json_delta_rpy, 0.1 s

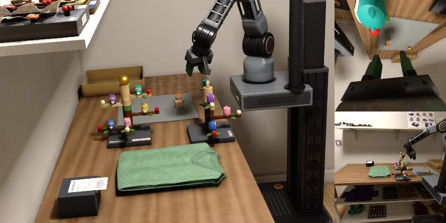R 373 242 1060, 21 -49 -84, 92 39 0, 46. Base. Camera 524 2159 1594, -1 -94 -34, -100 4 -8

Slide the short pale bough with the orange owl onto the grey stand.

{"arm": {"position": {"x": 8.0, "y": -26.1, "z": -6.6}, "rotation": {"roll": 0.5, "pitch": 0.2, "yaw": -4.6}}}
